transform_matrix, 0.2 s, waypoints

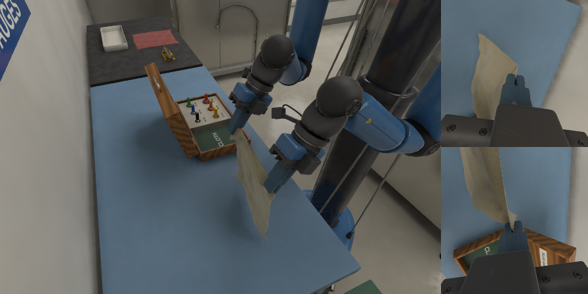R 434 -60 248, 46 -6 -89, 88 -10 46, 2. L 459 147 248, 46 -5 -89, 88 -9 46, 2. Base. Camera 716 393 691, -34 -64 -69, -88 48 -1
right matrix: 0.116 0.880 0.460 0.434 0.993 -0.101 -0.058 -0.060 -0.005 0.463 -0.886 0.248; gripper: 0.002
left matrix: 0.106 0.881 0.461 0.459 0.994 -0.093 -0.052 0.147 -0.003 0.464 -0.886 0.248; gripper: 0.002
base: 0.000 0.000 0.000

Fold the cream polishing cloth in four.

right matrix: 0.116 0.893 0.436 0.469 0.993 -0.103 -0.054 -0.063 -0.003 0.439 -0.899 0.226; gripper: 0.001
left matrix: 0.106 0.893 0.437 0.493 0.994 -0.095 -0.047 0.143 -0.001 0.439 -0.898 0.226; gripper: 0.001
